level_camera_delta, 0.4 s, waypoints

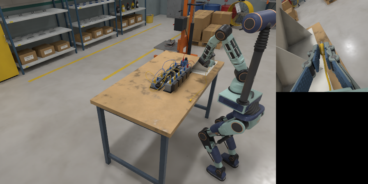R 724 815 1814, 59 40 70, 71 15 -69, 13. Base. Camera 944, -1 53 85, 100 2 0

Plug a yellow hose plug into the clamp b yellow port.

R390432434487530545487 B500500500
